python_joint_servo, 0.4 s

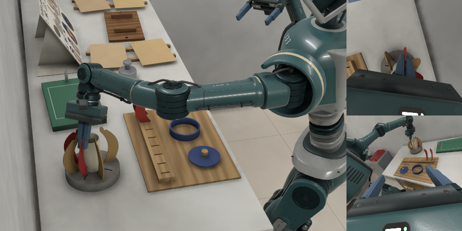R joints 19 35 22 129 -67 97 -14, 330 -193 347, 14 93 -34, 96 -21 -19, 110. L joints 90 48 -99 60 -108 94 118, 545 486 157, -11 41 -91, 96 26 0, 3. Torso joints 465. Base. Camera -306 1463 1161, 40 -71 -57, -86 -51 3
right.servo_j([0.335, 0.603, 0.377, 2.255, -1.165, 1.691, -0.249])
right.gripper.move(0.110)
left.servo_j([1.565, 0.831, -1.726, 1.049, -1.879, 1.637, 2.066])
left.gripper.move(0.003)
torso.move(0.465)
base.move(0.000, 0.000, 0.000)

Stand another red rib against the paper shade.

left.servo_j([1.548, 0.826, -1.727, 1.043, -1.881, 1.620, 2.072])
left.gripper.move(0.000)
